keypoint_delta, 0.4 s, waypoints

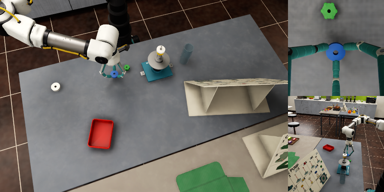R -112 929 493, 0 100 1, 4 1 -100, 33, tips 0 -23 199, 20 12 199, -20 12 199. Base. Camera 1791, 4 93 37, 100 -4 0

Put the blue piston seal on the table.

R499530501502501487501501513t500499500i500501500m500501500 B500500500
